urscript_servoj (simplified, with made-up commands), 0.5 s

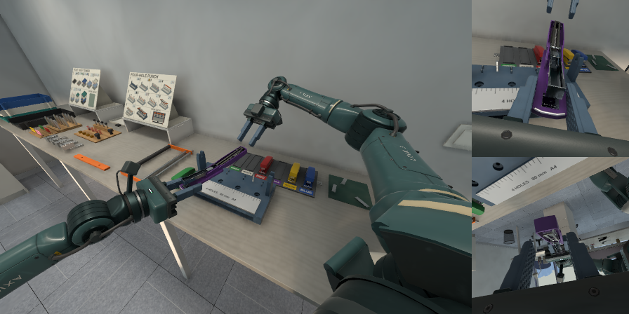R joints 97 56 -87 63 -41 102 -88, 495 -304 1102, -20 72 -66, -96 -26 0, 40. L joints 63 33 -76 113 -112 19 1, 440 -98 1044, 25 -95 -20, -97 -26 1, 34. Torso joints 396. Base. Camera 107 -44 1343, 72 -41 -55, -49 -87 0
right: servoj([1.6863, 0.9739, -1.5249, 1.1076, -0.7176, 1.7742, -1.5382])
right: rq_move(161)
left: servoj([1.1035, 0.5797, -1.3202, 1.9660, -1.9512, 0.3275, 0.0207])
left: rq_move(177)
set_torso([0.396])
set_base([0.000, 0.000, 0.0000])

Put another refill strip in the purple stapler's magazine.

right: servoj([1.7106, 1.1522, -1.5304, 1.1535, -0.9260, 1.8747, -1.6931])
left: servoj([1.1016, 0.5802, -1.3195, 1.9668, -1.9520, 0.3231, 0.0198])
left: rq_move(209)
set_base([0.000, 0.000, -0.0001])
